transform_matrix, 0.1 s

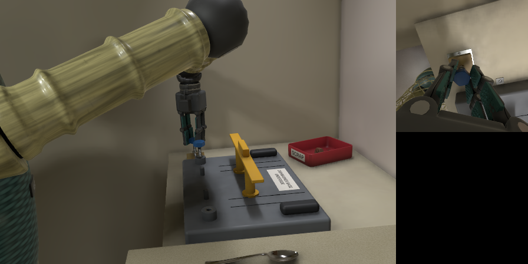R 639 330 35, 0 0 -100, 70 -71 0, 27. Base. Camera 306 -788 380, 29 92 -27, 95 -32 -8
matrix: 0.710 0.704 -0.003 0.639 0.704 -0.710 -0.003 0.330 -0.004 0.000 -1.000 0.035; gripper: 0.027
base: 0.000 0.000 0.000

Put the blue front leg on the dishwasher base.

matrix: 0.710 0.704 -0.002 0.638 0.704 -0.710 -0.004 0.323 -0.004 0.001 -1.000 0.062; gripper: 0.000
